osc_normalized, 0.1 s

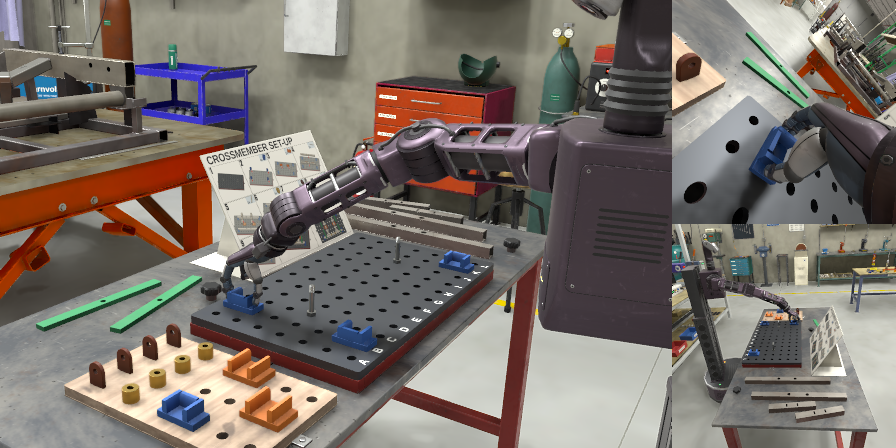R 651 -304 44, 1 0 -100, 97 -26 1, 45, tips 12 10 104, 19 68 105, 5 68 105, -9 35 47, -18 35 43. Base. Camera 134 833 588, 27 -91 -31, -95 -30 3

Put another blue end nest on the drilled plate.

[0.000, 0.000, 0.000, 0.000, 0.000, 0.000, -0.30, -0.001, -0.018, 0.001, -0.001, 0.017, 0.000, -0.005, 0.017, 0.001, 0.000, 0.000, 0.000, 0.000, 0.000, 0.000, 0.000, 0.000, 0.000]
